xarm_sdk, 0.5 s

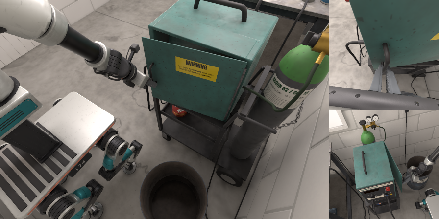R 442 -309 738, 55 -8 -83, -15 -99 -1, 11. Camera 50 -690 1327, 43 36 -83, 57 -82 -6
arm.set_servo_cartesian([441.5, -308.7, 737.8, -179.4, -34.0, -9.0])
arm.set_gripper_position(70)

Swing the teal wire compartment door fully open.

arm.set_servo_cartesian([317.4, -369.1, 738.0, -179.7, -33.9, 5.1])
arm.set_gripper_position(3)
